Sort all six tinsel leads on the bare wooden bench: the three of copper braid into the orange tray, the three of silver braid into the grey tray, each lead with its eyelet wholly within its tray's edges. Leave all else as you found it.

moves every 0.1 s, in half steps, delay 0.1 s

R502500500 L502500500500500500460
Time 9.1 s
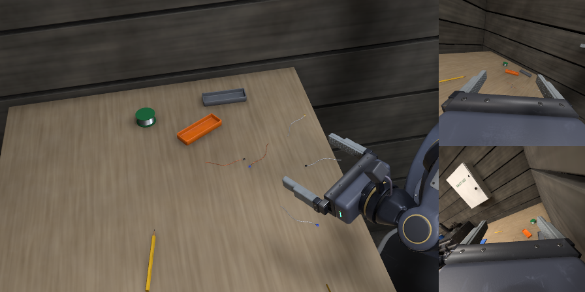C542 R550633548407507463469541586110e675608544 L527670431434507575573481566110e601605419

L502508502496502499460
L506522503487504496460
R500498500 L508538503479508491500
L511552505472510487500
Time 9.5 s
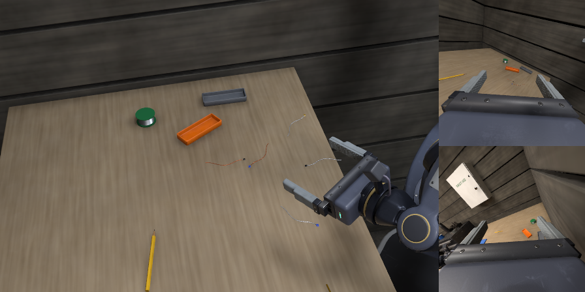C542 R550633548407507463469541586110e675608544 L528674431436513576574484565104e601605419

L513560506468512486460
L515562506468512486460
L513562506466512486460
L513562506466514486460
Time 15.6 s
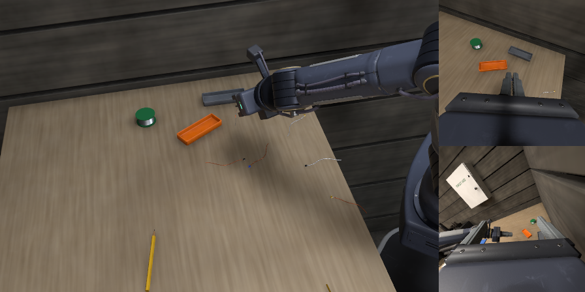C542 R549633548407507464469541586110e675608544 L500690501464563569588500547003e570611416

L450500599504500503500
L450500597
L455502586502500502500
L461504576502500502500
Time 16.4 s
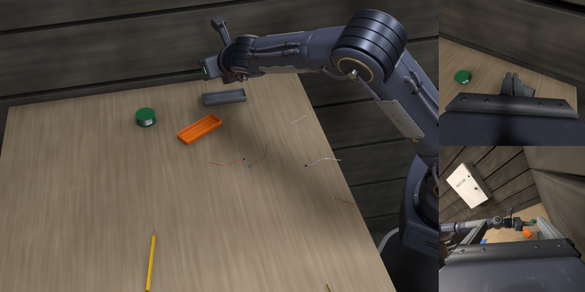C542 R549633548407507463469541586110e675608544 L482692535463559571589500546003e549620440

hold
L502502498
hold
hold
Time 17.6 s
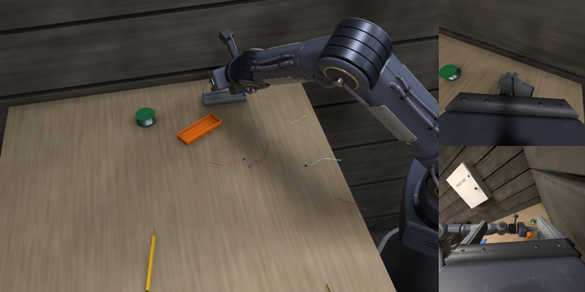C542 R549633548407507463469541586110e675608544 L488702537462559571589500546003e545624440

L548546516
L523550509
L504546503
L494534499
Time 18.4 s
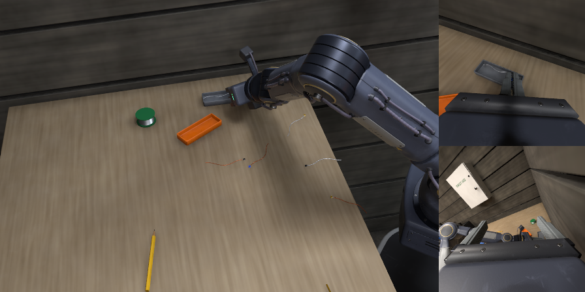C542 R549633548407507463469541586110e675608544 L497716541462559571589501546003e537631442

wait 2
L502498500502500500510
L502498500502500500505
L502486498
L503462496500498500500
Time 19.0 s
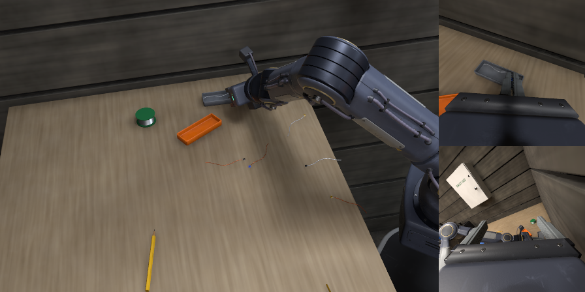C542 R549633548407507463469541586110e675608544 L497716541462559572589500546003e537632441

L512448480498490498500
L523452459496478499500
L533464441498470498507e586432507
L535484431498464498500e579446506
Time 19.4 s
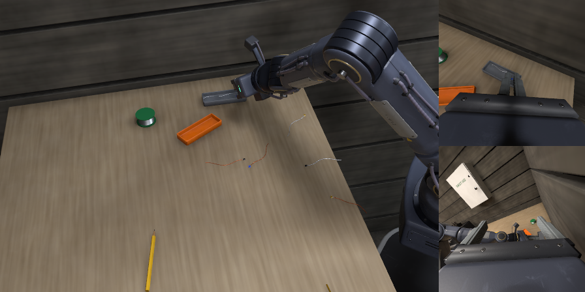C542 R549633548407507463469541586110e675608544 L500707535456560567583500555007e547622442

L535498427498462496500e565460502
L537502425496460497500e558466499
L537500425496460499500
L539502424496460497500
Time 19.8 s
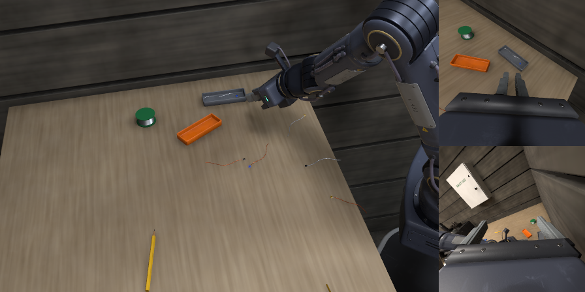C542 R549633548407507463469541586110e675608544 L508706521441562552566499576014e561612442

L539504424496462497500
L539502426496462497500
L537502427498462496500
L539502424498460496500
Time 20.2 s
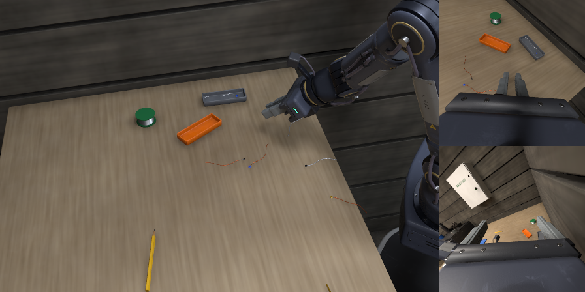C542 R549633548407507463469541586110e675608544 L515706506431564533542499591014e570609438

L539502424498462496500
L539502426498462496500
L539502426498462496500
L537500427498460496500
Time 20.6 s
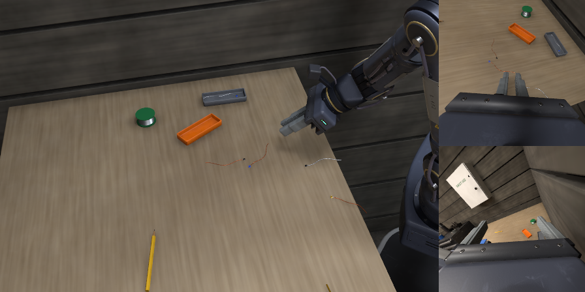C542 R549633548407507463469541586110e675608544 L523706490426567512516499599014e574607434

L539500426499460496500
L539500428499462496500
L541502424499462496500
L541502424499462496500
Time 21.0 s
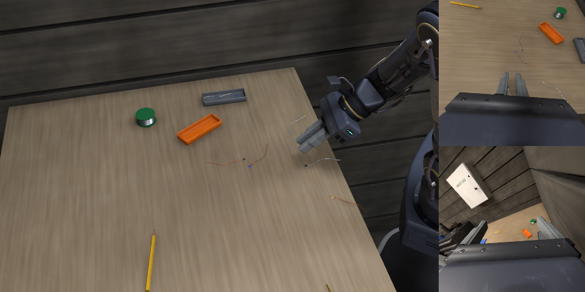C542 R549633548407507463469541586110e675608544 L531706475428569492488499599014e577606430

L539500424499460496500
L539500424499460496500
L537502431501464496500
L536506435501466496500
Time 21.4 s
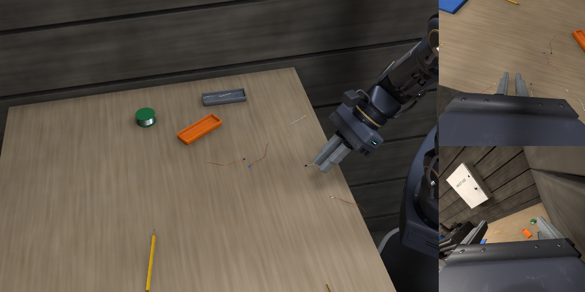C542 R549633548407507463469541586110e675608544 L540707460435571473462500592014e580606425

L526516450500474498500
L514530470500484498500
L503534490
L498530496
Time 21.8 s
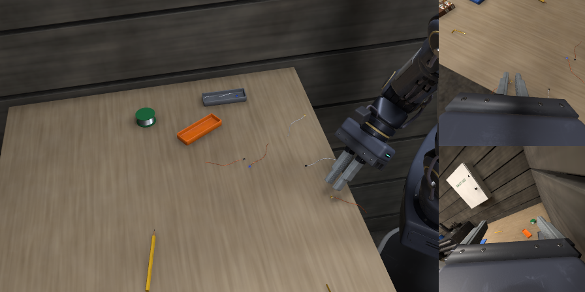C542 R549633548407507463469541586110e675608544 L544711451441572464448499585014e580606424

L498522498
L498514500500500500500
hold
L500502500
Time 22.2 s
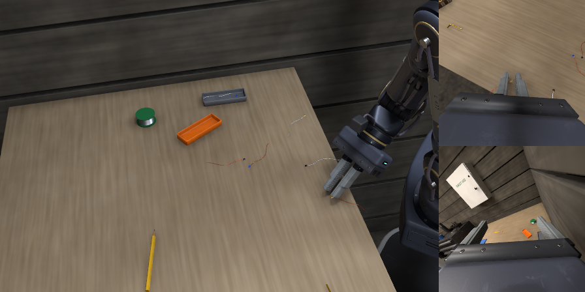C542 R549633548407507463469541586110e675608544 L543716451441572464447500585014e577606432

hold
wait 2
L500510500
L500518500500500500486
L500514500
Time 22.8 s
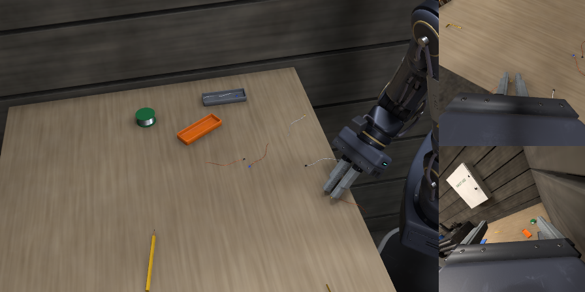C542 R549633548407507463469541586110e675608544 L543717451441572464447500585014e576606434

hold
hold
hold
hold
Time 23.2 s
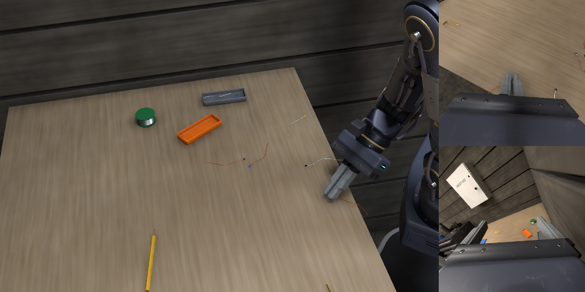C542 R549633548407507463469541586110e675608544 L543718451441572464447500585003e575607437

L502496498
L502474498
L500446498
L500416498
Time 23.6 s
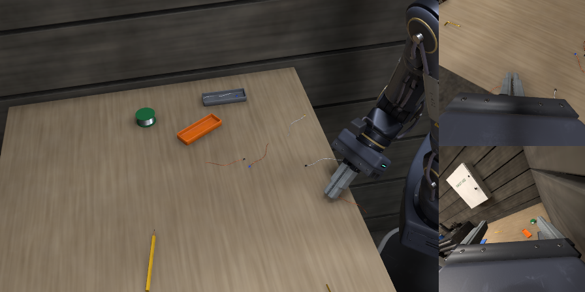C542 R549633548407507463469541586110e675608544 L543716451441572464447500585003e576606433

L498400502
L484400516498500502500
L462414537
L439446558497500504500
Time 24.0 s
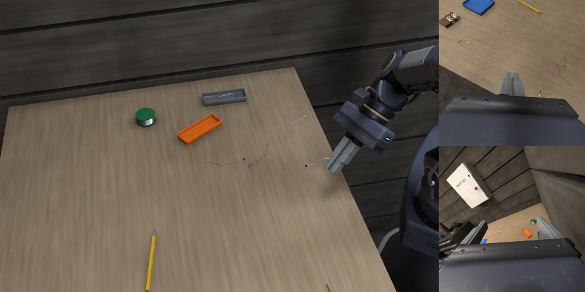C542 R550633548407507463469541586110e675608544 L542698452441572464448500585003e585608412

L427478574495500507500
L418494583495500507500
L416498585497502506500
L418500581499502506500
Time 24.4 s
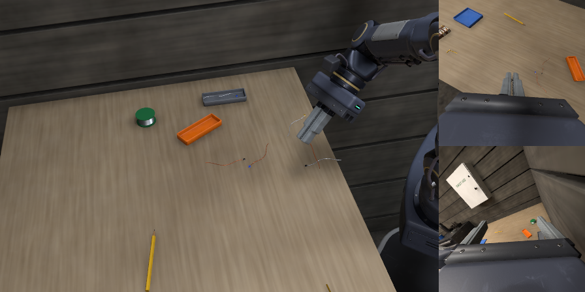C542 R549633548407507464469541586110e675608544 L527690467439569461447501585003e579606426

L418500581499502506500
L418500581499502506500
L418500581497502508500
L418500583497502508500e467530591
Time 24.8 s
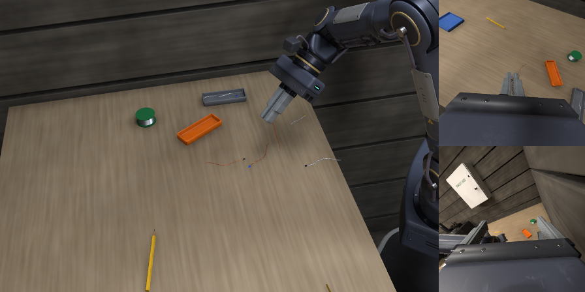C542 R549633548407507464469541586110e675608544 L510690484437567461448501585003e570609445

L418500583497502506500
L418500583499504506500
L418500581499502506500
L427502572499502506500
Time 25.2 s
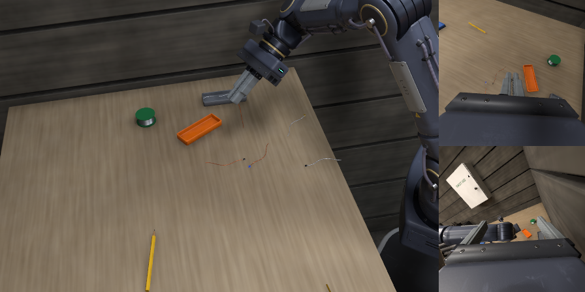C542 R549633548407507464469541586110e675608544 L492690501434563460448501586003e563616463

L436504565497502506500
L452510547
L470514530
L486516514
